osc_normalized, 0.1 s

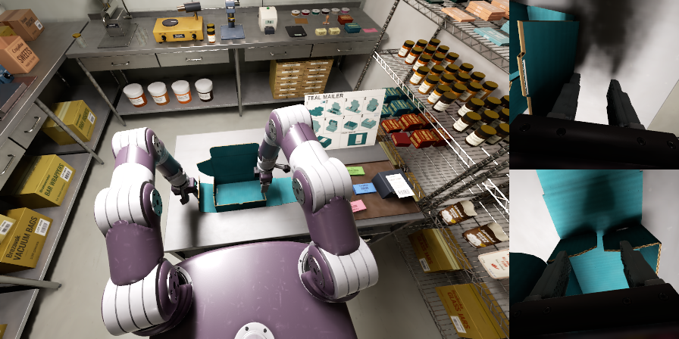R 476 -112 82, 2 5 -100, -100 3 -2, 69. L 470 214 44, 0 -10 -100, 0 100 -10, 39. Base. Head -8 56. Camera 11 -6 897, 55 -8 -83, -14 -99 0

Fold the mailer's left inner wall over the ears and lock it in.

[-0.002, -0.001, 0.001, 0.000, 0.000, 0.000, -0.48, -0.002, -0.065, 0.051, -0.055, -0.005, -0.003, 0.15, 0.000, 0.000, 0.000, 0.000, 0.000]
